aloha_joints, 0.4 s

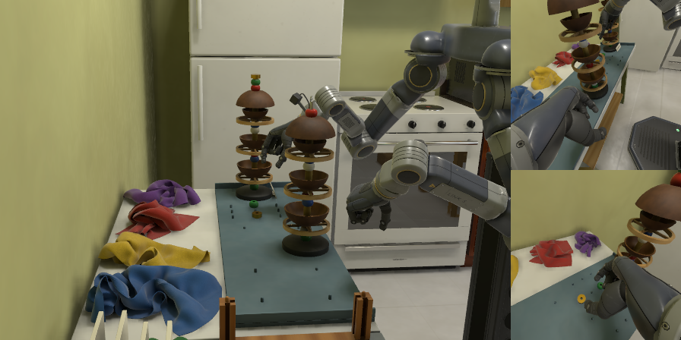R joints 38 42 -67 111 2 -100 98, 531 -168 179, 38 28 -88, 58 -81 -1, 28, tips 15 17 124, 15 76 125, 6 44 74, -10 40 66, -21 39 60. L joints 85 37 -71 108 81 -97 -22, 354 217 140, -29 -30 -91, -72 70 0, 19, tips 15 -23 125, 16 -71 125, 6 -43 74, -10 -40 66, -22 -39 60. Torso joints 622. Base. Camera 747 1347 601, -11 -95 -28, -99 11 1
[1.484, 0.648, -1.244, 1.882, 1.411, -1.690, -0.392, 0.20, 0.015, -0.023, 0.125, 0.016, -0.071, 0.125, 0.006, -0.043, 0.074, -0.010, -0.040, 0.066, -0.022, -0.039, 0.060, 0.657, 0.726, -1.172, 1.930, 0.038, -1.740, 1.715, 0.29, 0.015, 0.017, 0.124, 0.015, 0.076, 0.125, 0.006, 0.044, 0.074, -0.010, 0.040, 0.066, -0.021, 0.039, 0.060, 0.622, 0.000, 0.000, 0.000]

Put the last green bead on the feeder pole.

[1.483, 0.647, -1.244, 1.881, 1.410, -1.689, -0.393, 0.20, 0.015, -0.023, 0.125, 0.015, -0.071, 0.125, 0.006, -0.043, 0.074, -0.010, -0.040, 0.066, -0.021, -0.039, 0.060, 0.662, 0.603, -1.217, 1.851, -0.196, -1.763, 1.949, 0.29, 0.015, 0.017, 0.124, 0.015, 0.076, 0.125, 0.006, 0.044, 0.074, -0.010, 0.040, 0.065, -0.021, 0.039, 0.060, 0.622, 0.000, 0.000, 0.000]
